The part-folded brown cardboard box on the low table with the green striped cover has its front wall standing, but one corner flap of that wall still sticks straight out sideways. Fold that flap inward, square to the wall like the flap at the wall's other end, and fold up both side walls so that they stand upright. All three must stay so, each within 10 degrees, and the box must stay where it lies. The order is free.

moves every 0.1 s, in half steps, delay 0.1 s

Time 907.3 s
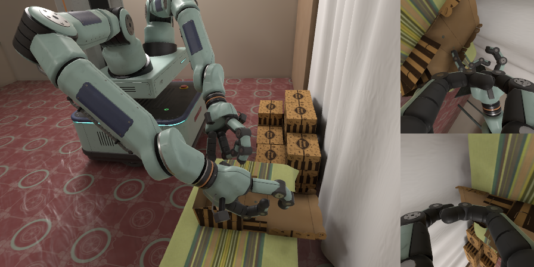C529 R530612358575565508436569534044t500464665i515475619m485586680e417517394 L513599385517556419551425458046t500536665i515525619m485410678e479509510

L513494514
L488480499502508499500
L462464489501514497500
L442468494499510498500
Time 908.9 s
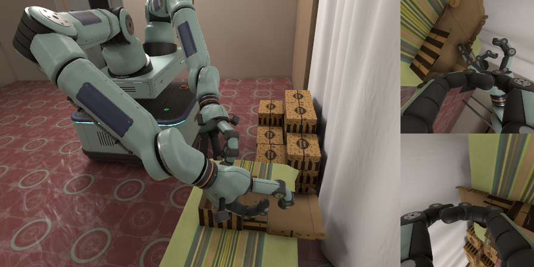C529 R530612358575565508436569534044t500464665i515475619m485586680e417517394 L505602387512556418547424455046t500536665i515525619m485410678e475507509

hold
R500470504497496495500t500474511i500546552m500483498 L482484508t500526511i500454552m500519500
R498432505497492495500t500460512i500597560m500484497 L466466518t500537512i500403560m500516500
R487406495496494497500i500596549m500492498 L468452526t500538509i500404549m500508499
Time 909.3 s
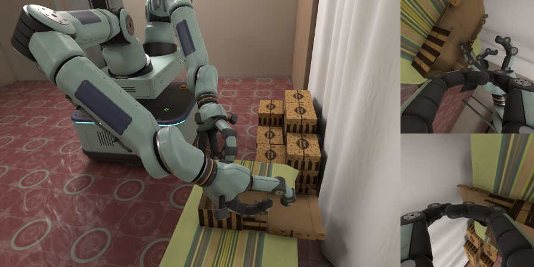C529 R530606358576564509437571532074t500443675i515507665m485573679e415512394 L501598388512556418547424455075t500556675i515493665m485424679e471502509

R472412487t500474501i500572513m500508499 L481456531t500527502i500428513m500494499
R459420477500498500500t500484499i500532498m500514500 L495456536t500518499i500468498m500490499
R449430475t500486499i500520498m500512501 L506458541t500513499i500484499m500490500
R437446474t500490499i500510500m500510500e453472513 L517462545i500490500m500493501
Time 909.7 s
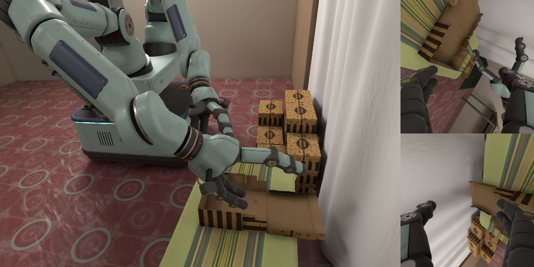C529 R521588354576565510436570530146t500414677i515580679m485585678e410499397 L500589396512556418547424455146t500586677i515420679m485416678e467488512

R426458475i500509499e447480514 L524466546t500504500i500491499m500494500
R418472476i500505500 L528472546t500502500i500493499
R415480478 L531478547t500502500
R407492482i500502500 L533482546
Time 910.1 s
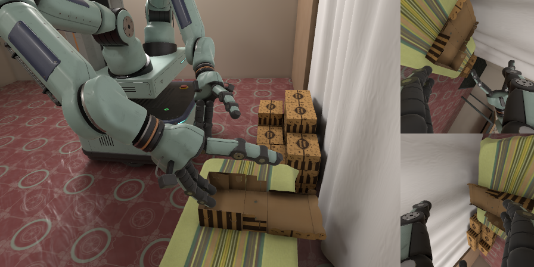C529 R504581349576565510436571530152t500408676i515590678m485590678e399495400 L505583406512556418547424455152t500591677i515410678m485410678e470479518

R407496482 L536486543
R421498486 L530490537
R440500490 L522494527
R469500495e478508506 L512496516
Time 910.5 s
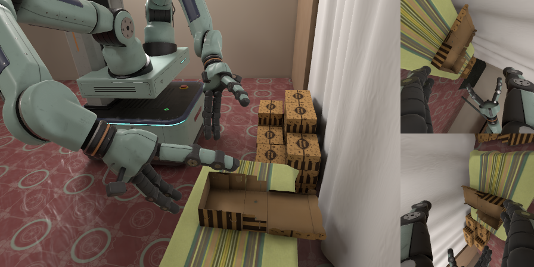C529 R487581346576564510436571530152t500408676i515591678m485590678e390494403 L511580414512556418547424455152t500592677i515410678m485410678e475474522

R490500498e489510501
Re499504498
R500500500
hold
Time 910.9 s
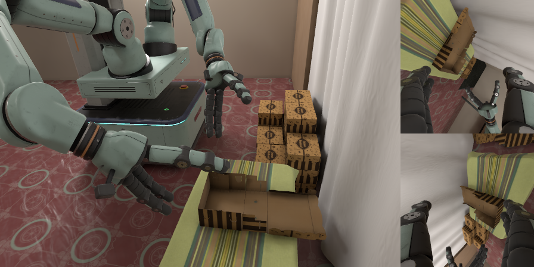C529 R486581345576564510436571530152t500408676i515591678m485590678e389495403 L512580415512556418547424455152t500592677i515410678m485410678e476474523

hold
hold
hold
hold
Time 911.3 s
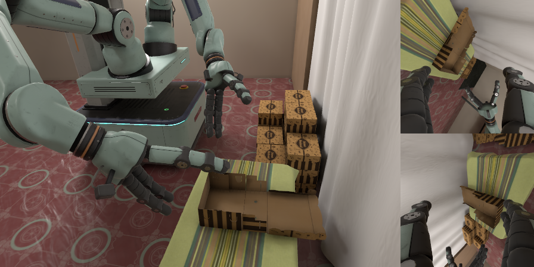C529 R486581345576564510436571530152t500408676i515591678m485590678e389495403 L512580415512556418547424455152t500592677i515410678m485410678e476474523

hold
hold
hold
hold
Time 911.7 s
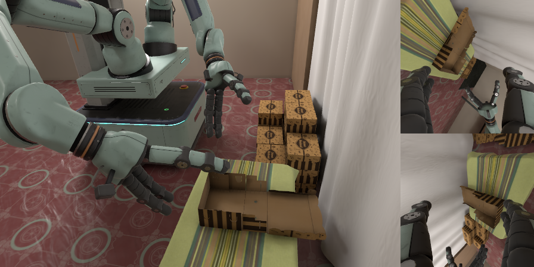C529 R486581345576564510436571530152t500408676i515591678m485590678e389495403 L512580415512556418547424455152t500592677i515410678m485410678e476474523

done
